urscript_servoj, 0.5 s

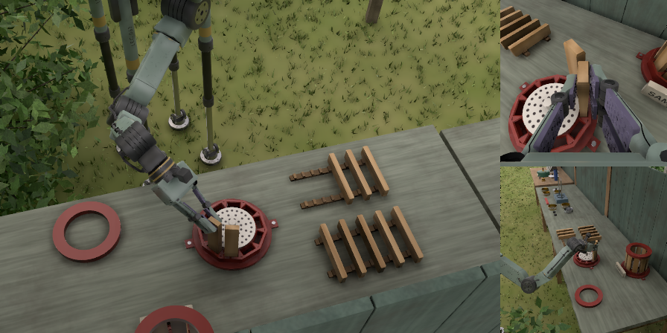R joints 67 61 -35 88 70 -82 158, 834 -322 944, 81 25 -53, 29 -96 -1, 16. Torso joints 576. Base. Camera 1361 -658 2058, -44 37 -82, 59 81 5
servoj([1.1665, 1.0567, -0.6095, 1.5360, 1.2291, -1.4228, 2.7635])
rq_move(221)
set_torso([0.576])
set_base([0.000, 0.000, 0.0000])

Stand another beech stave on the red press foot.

servoj([1.1549, 1.1036, -0.5951, 1.5191, 1.2436, -1.4408, 2.7860])
rq_move(191)
set_base([0.000, 0.000, 0.0001])
